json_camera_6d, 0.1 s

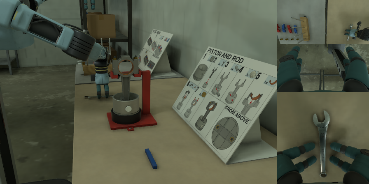R -175 32 1203, 0 95 32, 17 32 -93, 31, tips 19 -24 109, 19 23 109, -19 23 109, -19 -23 109. L -267 -462 1325, 0 95 32, 22 32 -92, 112, tips 19 66 131, 19 -66 131, -19 -66 131, -19 66 131. Base. Camera 416, 0 -95 -33
{"right": {"position": [-0.175, 0.032, 1.203], "rotation": [0.985, -0.057, 0.165, 0.175, 0.319, -0.932], "gripper": 0.031, "thumb": [0.019, -0.024, 0.109], "index": [0.019, 0.023, 0.109], "middle": [-0.019, 0.023, 0.109], "ring": [-0.019, -0.023, 0.109]}, "left": {"position": [-0.267, -0.462, 1.325], "rotation": [0.975, -0.071, 0.210, 0.222, 0.317, -0.922], "gripper": 0.112, "thumb": [0.019, 0.066, 0.131], "index": [0.019, -0.066, 0.131], "middle": [-0.019, -0.066, 0.131], "ring": [-0.019, 0.066, 0.131]}, "base": [0.000, 0.000, 0.000]}

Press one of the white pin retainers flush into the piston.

{"right": {"position": [-0.175, 0.026, 1.201], "rotation": [0.985, -0.057, 0.165, 0.175, 0.319, -0.931], "gripper": 0.031, "thumb": [0.019, -0.024, 0.109], "index": [0.019, 0.023, 0.109], "middle": [-0.019, 0.023, 0.109], "ring": [-0.019, -0.023, 0.109]}, "left": {"position": [-0.267, -0.463, 1.324], "rotation": [0.975, -0.071, 0.210, 0.221, 0.317, -0.922], "gripper": 0.112, "thumb": [0.019, 0.066, 0.131], "index": [0.019, -0.066, 0.131], "middle": [-0.019, -0.066, 0.131], "ring": [-0.019, 0.066, 0.131]}, "base": [0.000, 0.000, 0.000]}
